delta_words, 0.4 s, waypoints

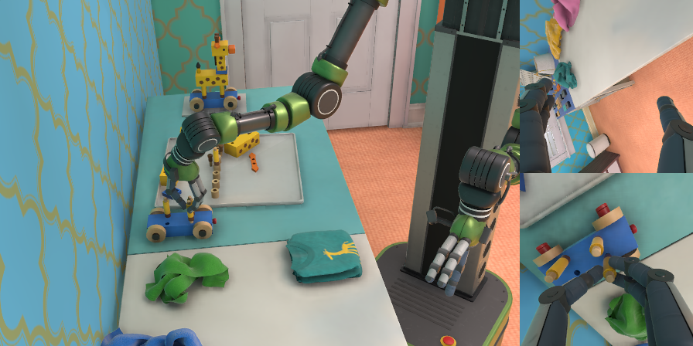R -220 936 1246, 4 100 -2, 94 -5 -35, 4, tips 0 -10 144, 12 11 146, -12 11 146. L 328 851 854, -45 66 -59, 40 75 53, 126, tips 0 75 145, 12 -74 147, -12 -74 147. Base. Camera 1029, -2 56 83, 100 4 0

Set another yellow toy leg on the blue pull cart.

R down 14 close 4t500509496i500490496m500493497 L right 0 B500500500
